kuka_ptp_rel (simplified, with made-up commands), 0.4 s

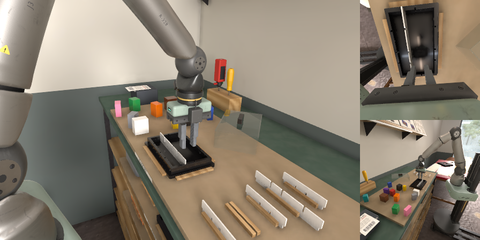R joints -21 23 -24 117 14 43 -81, 478 8 83, 0 0 -100, 94 -34 0, 22. Torso joints 510. Base. Camera 37 -386 401, 66 64 -39, 70 -71 1

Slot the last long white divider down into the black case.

PTP_REL {A1 11.53, A2 3.40, A3 -2.27, A4 -4.71, A5 2.53, A6 2.24, A7 -14.61}
SET_torso({t1 1.0})
